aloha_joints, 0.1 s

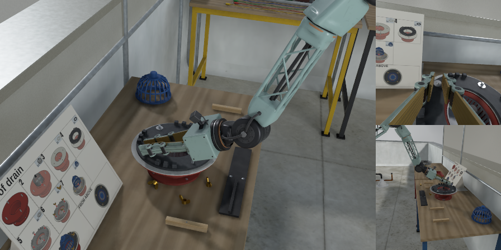R joints -21 51 105 -138 43 -18, 1040 232 128, 88 -14 -46, -16 -99 0, 22. Torso joints 146. Base. Camera 714 1268 931, 17 -82 -55, -97 -23 5
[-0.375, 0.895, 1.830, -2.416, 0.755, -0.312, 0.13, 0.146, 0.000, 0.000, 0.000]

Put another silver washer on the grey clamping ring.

[-0.375, 0.902, 1.830, -2.420, 0.760, -0.305, 0.18, 0.146, 0.000, 0.000, 0.000]
